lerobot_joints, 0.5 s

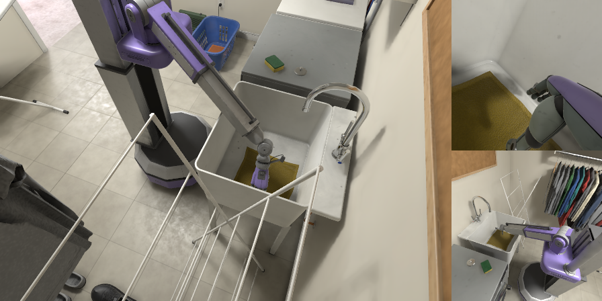R joints 21 60 293 -43 -47 86, 719 -342 71, 3 1 -100, 18 -98 -1, 89, tips 15 -5 122, 21 99 120, 4 100 123, -12 101 119, -29 98 100. Torso joints 707. Camera 754 -923 1261, -20 51 -84, 93 36 0
{"j1.pos": 20.8, "j2.pos": 60.1, "j3.pos": 293.4, "j4.pos": -43.2, "j5.pos": -46.6, "j6.pos": 86.2, "grip.pos": 96, "thumb_x.pos": 14.7, "thumb_y.pos": -4.6, "thumb_z.pos": 122.1, "index_x.pos": 20.8, "index_y.pos": 99.1, "index_z.pos": 120.5, "middle_x.pos": 3.9, "middle_y.pos": 100.1, "middle_z.pos": 122.8, "ring_x.pos": -12.3, "ring_y.pos": 100.9, "ring_z.pos": 119.0, "little_x.pos": -28.5, "little_y.pos": 98.0, "little_z.pos": 99.8, "t1.pos": 707.4}

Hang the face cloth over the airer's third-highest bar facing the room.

{"j1.pos": 20.4, "j2.pos": 58.6, "j3.pos": 301.6, "j4.pos": -44.3, "j5.pos": -45.6, "j6.pos": 87.9, "grip.pos": 88, "thumb_x.pos": 14.7, "thumb_y.pos": 0.4, "thumb_z.pos": 122.1, "index_x.pos": 20.8, "index_y.pos": 95.1, "index_z.pos": 121.4, "middle_x.pos": 3.9, "middle_y.pos": 95.1, "middle_z.pos": 122.8, "ring_x.pos": -12.3, "ring_y.pos": 94.9, "ring_z.pos": 119.0, "little_x.pos": -28.5, "little_y.pos": 98.0, "little_z.pos": 100.8, "t1.pos": 707.4}
